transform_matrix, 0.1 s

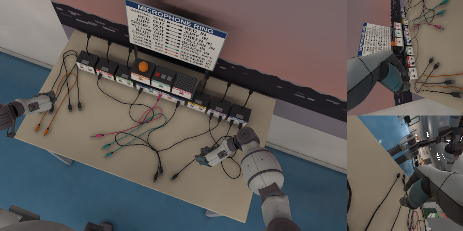R 583 -289 86, 12 59 -80, -92 38 14, 12, tips 21 35 153, 23 81 155, 8 54 92. L 555 457 212, 62 36 -70, -51 86 -1, 12, tips 21 -35 154, 23 -81 155, 8 -54 93. Base. Camera 218 -181 1477, 34 5 -94, 34 -94 7
right matrix: -0.383 -0.916 0.123 0.583 -0.713 0.378 0.591 -0.289 -0.587 0.138 -0.798 0.086; gripper: 0.012; thumb: 0.021 0.035 0.153; index: 0.023 0.081 0.155; middle: 0.008 0.054 0.092
left matrix: -0.597 -0.510 0.620 0.555 -0.359 0.860 0.362 0.457 -0.717 -0.007 -0.697 0.212; gripper: 0.012; thumb: 0.021 -0.035 0.154; index: 0.023 -0.081 0.155; middle: 0.008 -0.054 0.093
base: 0.000 0.000 0.000

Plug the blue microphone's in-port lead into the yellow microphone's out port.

right matrix: -0.258 -0.966 0.011 0.556 -0.770 0.212 0.602 -0.273 -0.584 0.146 -0.798 0.086; gripper: 0.011; thumb: 0.021 0.036 0.153; index: 0.023 0.080 0.154; middle: 0.009 0.054 0.092
left matrix: -0.597 -0.509 0.620 0.555 -0.359 0.861 0.361 0.457 -0.717 -0.007 -0.697 0.211; thumb: 0.021 -0.036 0.154; middle: 0.008 -0.054 0.092
